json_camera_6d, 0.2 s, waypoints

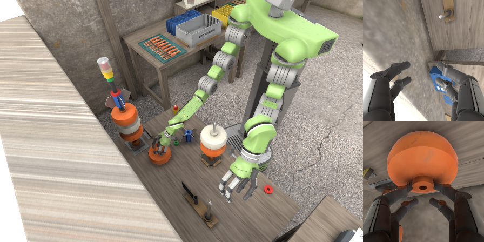R -161 184 1342, -51 67 54, 30 73 -62, 37, tips 18 -27 146, 18 26 146, -18 20 145, -18 -19 145. L 186 257 724, -22 91 34, 88 4 47, 54, tips 19 35 147, 18 -35 147, -18 -34 147, -18 35 147. Base. Camera 1235, -6 -63 -77
{"right": {"position": [-0.161, 0.184, 1.342], "rotation": [0.803, 0.153, 0.575, 0.303, 0.727, -0.616], "gripper": 0.037, "thumb": [0.018, -0.027, 0.146], "index": [0.018, 0.026, 0.146], "middle": [-0.018, 0.020, 0.145], "ring": [-0.018, -0.019, 0.145]}, "left": {"position": [0.186, 0.257, 0.724], "rotation": [-0.412, -0.402, 0.818, 0.883, 0.044, 0.467], "gripper": 0.054, "thumb": [0.019, 0.035, 0.147], "index": [0.018, -0.035, 0.147], "middle": [-0.018, -0.034, 0.147], "ring": [-0.018, 0.035, 0.147]}, "base": [0.000, 0.000, 0.000]}

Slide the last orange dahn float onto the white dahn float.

{"right": {"position": [-0.161, 0.184, 1.343], "rotation": [0.803, 0.153, 0.575, 0.303, 0.727, -0.617], "gripper": 0.022, "thumb": [0.018, -0.024, 0.145], "index": [0.018, 0.021, 0.145], "middle": [-0.018, 0.021, 0.145], "ring": [-0.018, -0.020, 0.145]}, "left": {"position": [0.186, 0.257, 0.724], "rotation": [-0.412, -0.401, 0.818, 0.883, 0.045, 0.467], "gripper": 0.054, "thumb": [0.019, 0.036, 0.147], "index": [0.018, -0.035, 0.147], "middle": [-0.018, -0.034, 0.147], "ring": [-0.018, 0.035, 0.147]}, "base": [0.000, 0.000, 0.000]}
